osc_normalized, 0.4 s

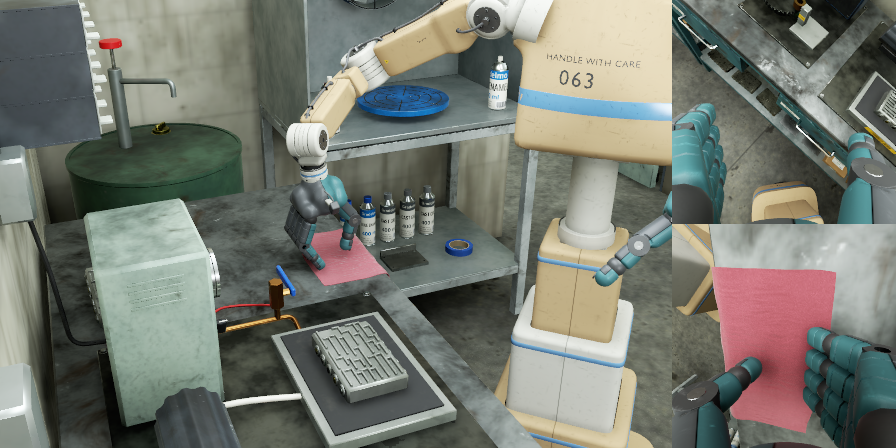R 265 -536 33, -10 11 -99, 70 -70 -15, 54, tips 0 -42 180, 43 38 183, 14 38 183, -14 38 183, -43 38 183. L 595 176 248, 53 -21 -82, -6 -98 21, 156, tips 0 97 180, 43 -93 183, 14 -93 183, -14 -93 183, -43 -93 183. Camera 1656 127 837, -82 -38 -44, -41 91 -2

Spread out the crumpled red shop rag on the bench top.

[0.192, -0.330, 0.000, 0.000, 0.000, 0.000, 0.27, 0.000, 0.000, 0.000, 0.000, 0.008, 0.000, 0.000, 0.000, 0.000, 0.000, 0.008, 0.004, 0.000, 0.009, 0.005, -0.001, 0.002, 0.000, 0.000, 0.000, 0.000, -1.00, 0.000, 0.000, 0.000, 0.000, 0.000, 0.000, 0.000, 0.000, 0.000, 0.000, 0.000, 0.000, 0.000, 0.000, 0.000]
